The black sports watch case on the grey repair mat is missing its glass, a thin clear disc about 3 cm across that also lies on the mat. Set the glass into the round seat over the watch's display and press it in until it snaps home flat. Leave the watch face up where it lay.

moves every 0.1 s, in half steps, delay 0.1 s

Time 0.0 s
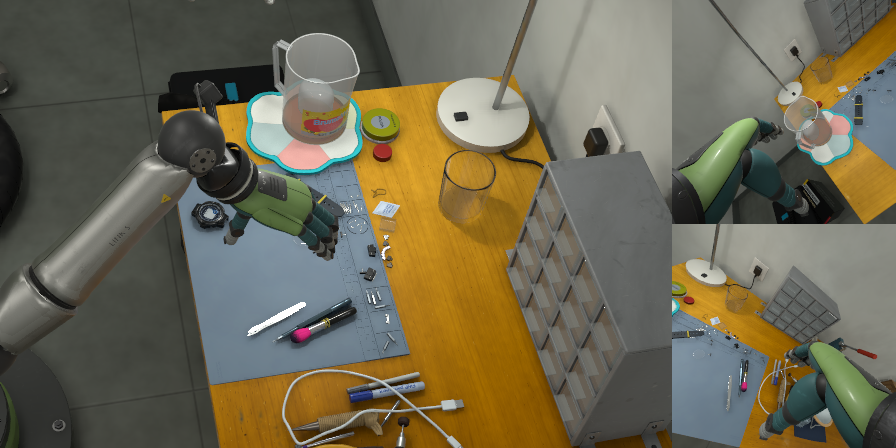C553 R511780461500600500600500508096t515488623i521606624m504606625r487607622l472604602e427775416 L490785575499600500400499491096t515512623i521394624m504394625r487393622l472396602e399774610

hold
Rm500498500
Ri498500500m500481499r500489501l500498501
Ri496500500m500456485r500458494l502476507
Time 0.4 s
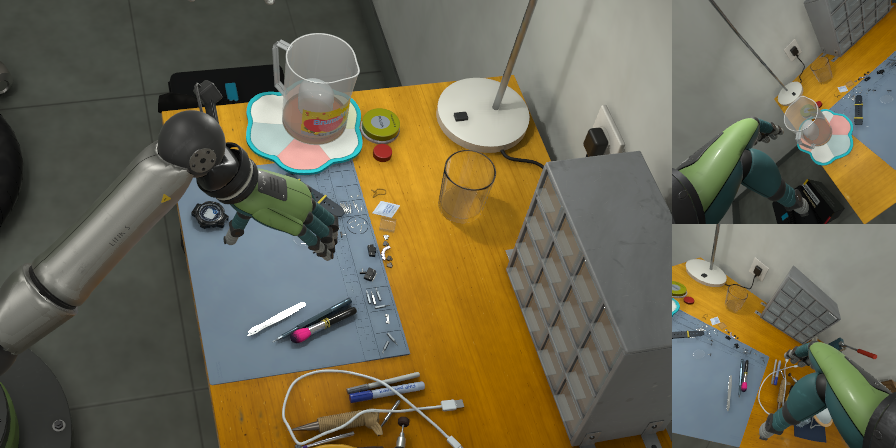C553 R511780461500600500600500508096t515488623i521606624m504604625r487606622l472604602e427775416 L490785575499600500400499491096t515512623i521394624m504394625r487393622l472396602e399774610

Ri495500500m502446462r502437467l506446496
Rm502460457r503450448l507440468
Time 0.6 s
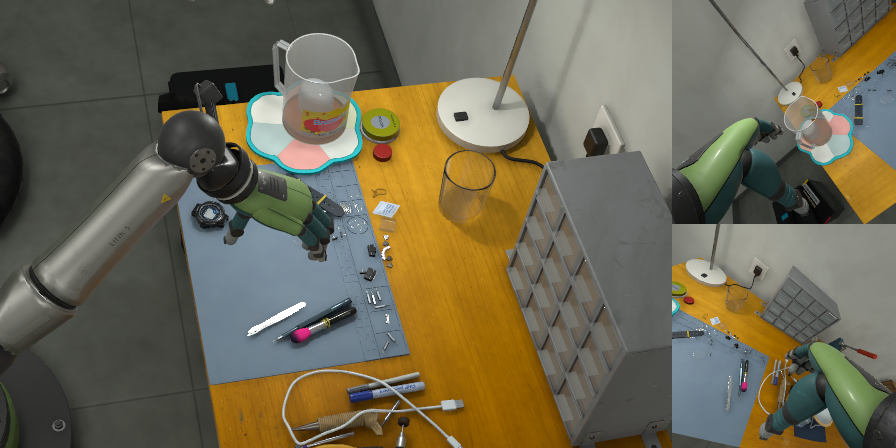C553 R511780461500600500600500508086t515488623i518605624m504571617r487576620l473588608e427775416 L490785575499600500400499491096t515512623i521394624m504394625r487393622l472396602e399774610

Ri498500500m502483470l505463455
Rl501490465
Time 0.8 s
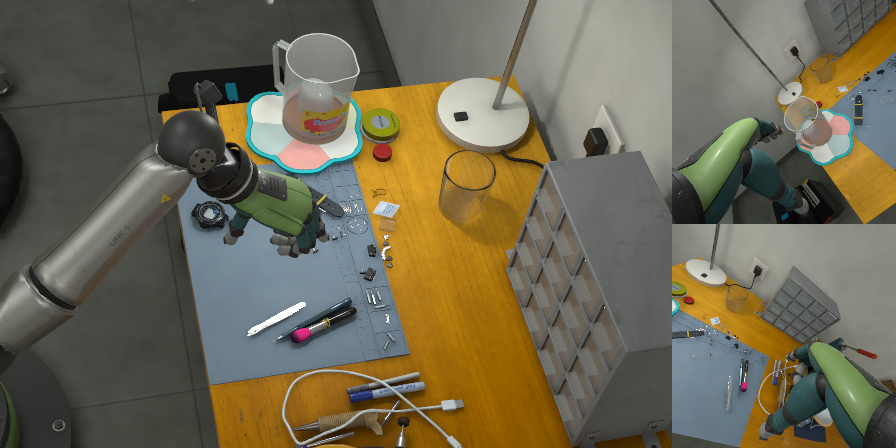C553 R510780461500600500600500508072t515488623i516604624m506545585r490540580l478541586e427775416 L490785575499600500400499491096t515512623i521394624m504394625r487393622l472396602e399774610

Rm500499494l500500486
Ri500499500m500500495r500501495l500501494
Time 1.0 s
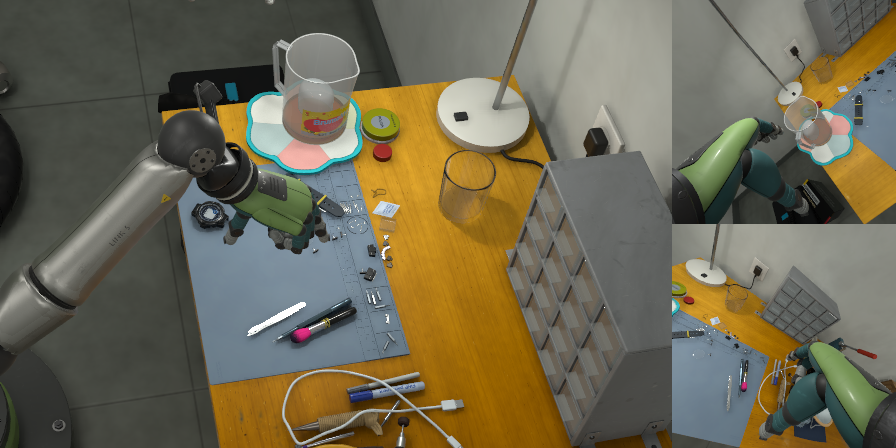C553 R510780461500600500600500508072t515488623i515605624m506543579r490539571l479538566e427775416 L490785575499600500400499491096t515512623i521394624m504394625r487393622l472396602e399774610

R503500514500498500500t500506501i500494501
R506502536500496500500t500511501i500489501
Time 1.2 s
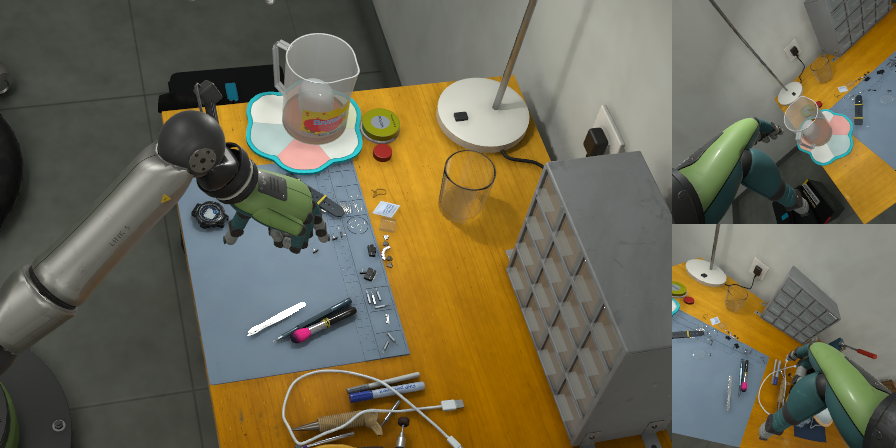C553 R511780461500600500600500508071t515488623i515604624m506543575r490540568l479539561e427775416 L490785575499600500400499491096t515512623i521394624m504394625r487393622l472396602e399774610

R510506563500492500500t500512501i500486498
R515512583500490500500t500511499i500486492
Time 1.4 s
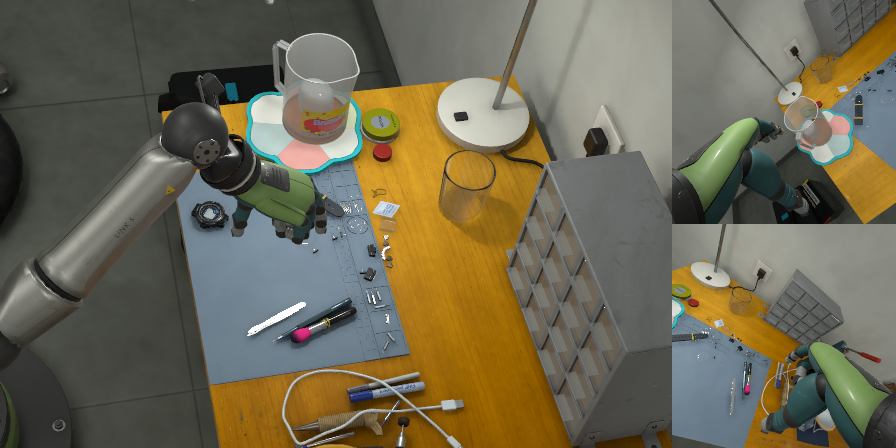C553 R511780466500600500599500510059t515496624i515596625m506543574r490540566l479539560e428775418 L490785575499600500400499491096t515512623i521394624m504394625r487393622l472396602e399774610

R518524591500488500500t500511493i500486484
R518532591500488500500t500513485i500489486e517494551
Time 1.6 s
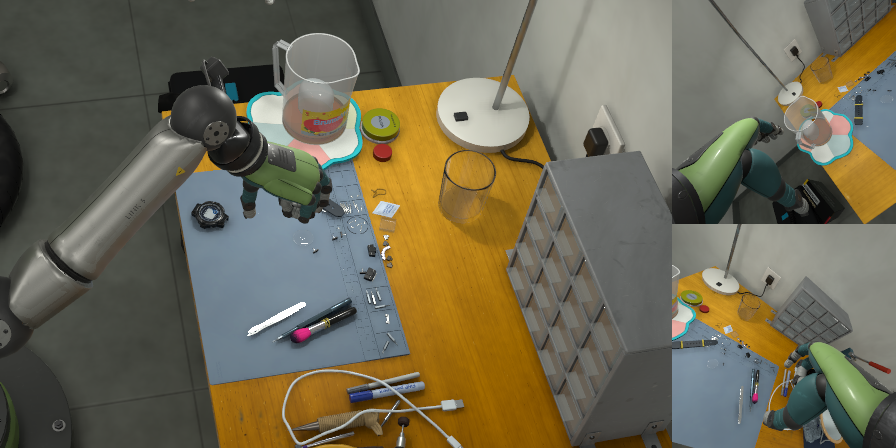C553 R513781473500600500599500513049t515501624i516587622m506543574r490540566l479539560e430775423 L490785575499600500400499491096t515512623i521394624m504394625r487393622l472396602e399774610

R519542583500488500500t500510484i500497492e518486531
R521554580500488498500t500504491i501497497e514490531
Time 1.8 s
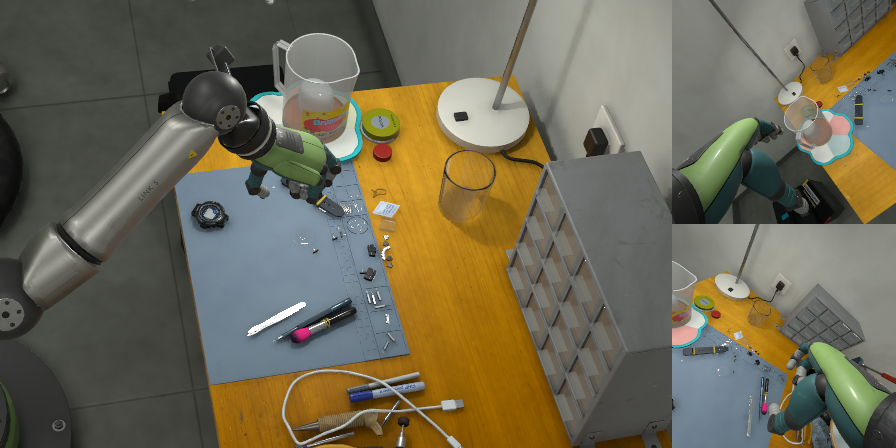C553 R515786485500600500598500519033t516513614i516577609m506543574r490540566l479539560e432774429 L490785575499600500400499491096t515512623i521394624m504394625r487393622l472396602e399774610

R522566570500488498500t500504495
R520574561502488500500t500505500i501496499m500500499r500500499l500500499
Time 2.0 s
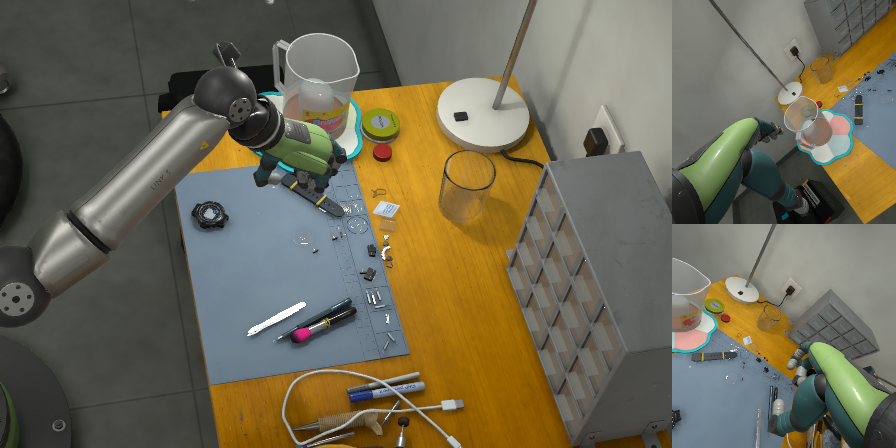C553 R517790492500600499597500523031t516515608i516578608m506543574r490540566l479539560e434773433 L490785575499600500400499491096t515512623i521394624m504394625r487393622l472396602e399774610

R517582549502490500500t501502499i500499500m500500501r500501500l501500500
R516590539500488498500t500503499i500497500m501500500r500500499
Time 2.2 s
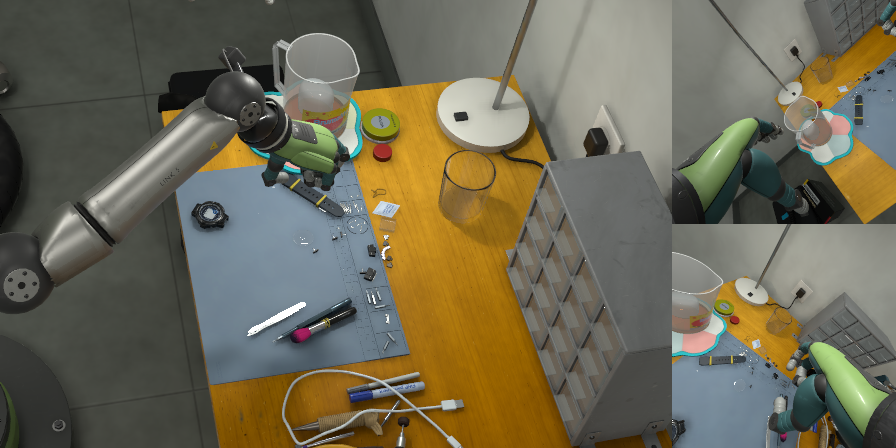C553 R519800500499600500596501528026t516518608i517575607m506543574r490540566l479539559e434773437 L490785575499600500400499491096t515512623i521394624m504394625r487393622l472396602e399774610

R512592529500488498500t500500499i499501500m500500501r500500501
R511596523502488498500i500501500
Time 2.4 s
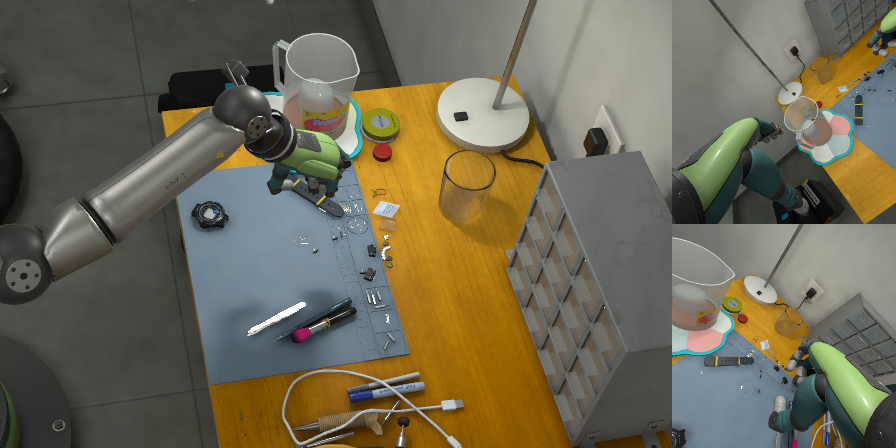C553 R521810504500600499595500533024t516519607i517574607m506543574r490540566l479539559e434774441 L490785575499600500400499491096t515512623i521394624m504394625r487393622l472396602e399774610

R507590514502492498500
R503580508500494500500
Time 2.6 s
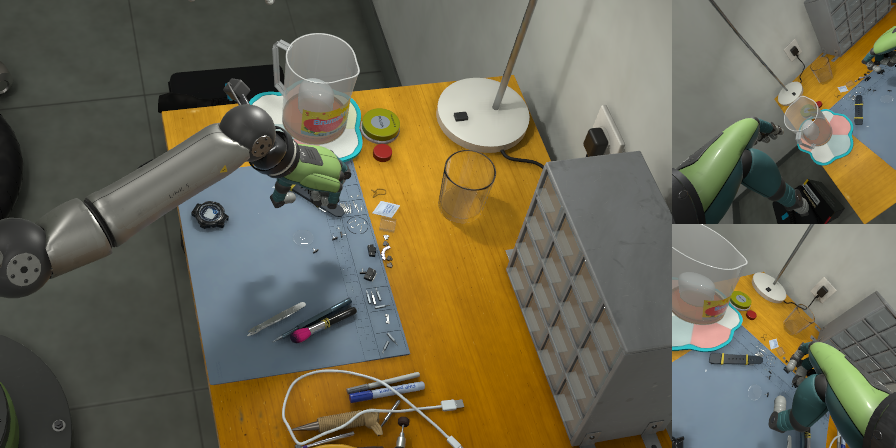C553 R522820507500600500593500537026t516519607i516575607m506543575r490540567l479539560e433775444 L490785575499600500400499491096t515512623i521394624m504394625r487393622l472396602e399774610

R502562502r500500499
R500546502
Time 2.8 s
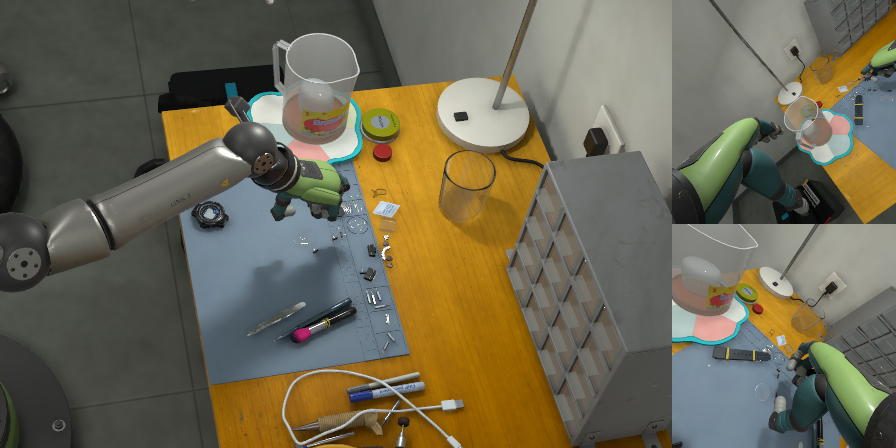C553 R522828507499600500592501538026t516519607i516575607m506543575r490540567l479539560e432776447 L490785575499600500400499491096t515512623i521394624m504394625r487393622l472396602e399774610

R500528500
hold
